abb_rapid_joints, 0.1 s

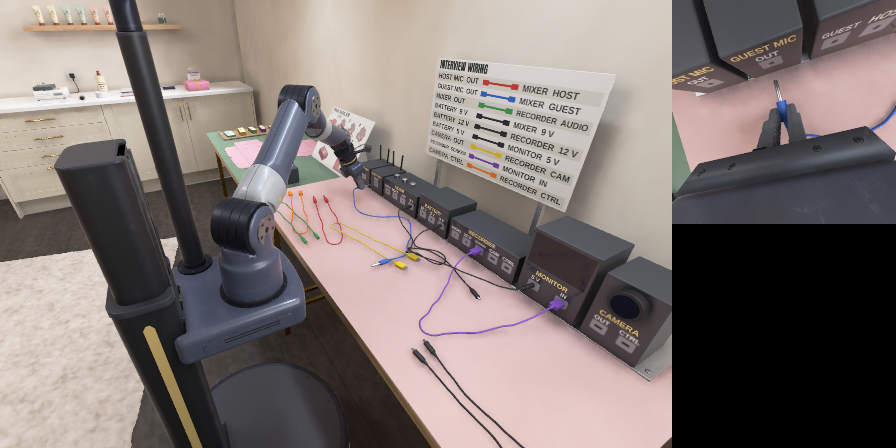R joints -42 61 54 -22 47 55, 599 403 876, 43 1 -90, 1 -100 -1, 13. Torso joints 495. Base. Camera -42 -670 1429, 38 77 -51, 89 -45 -1
MoveAbsJ [-42.0,61.4,54.1,-22.5,46.7,54.6], vmax, fine, tool0;
g_MoveTo 12.5;
Set_torso [494.6];
Set_base [0.0,0.0,0.0];

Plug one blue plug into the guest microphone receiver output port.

MoveAbsJ [-41.2,62.7,51.5,-21.7,47.7,53.0], vmax, fine, tool0;
g_MoveTo 0.2;
